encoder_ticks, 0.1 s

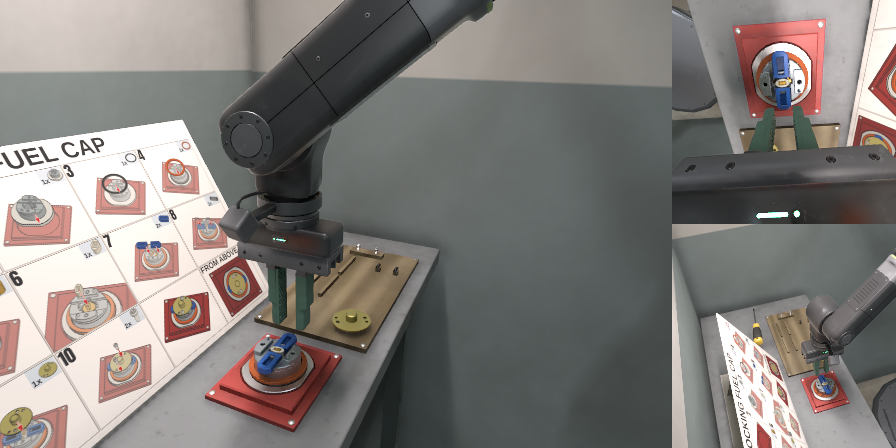R joints -20 47 83 0 50 -82, 579 116 60, 0 0 -100, 98 20 0, 20. Torso joints 469. Base. Camera 295 455 344, 51 -78 -35, -83 -56 2
1826,2580,2988,2051,2621,1111,20,469,0,0,2048

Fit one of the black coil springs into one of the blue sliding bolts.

1880,2564,2992,2050,2634,1063,32,469,0,0,2048
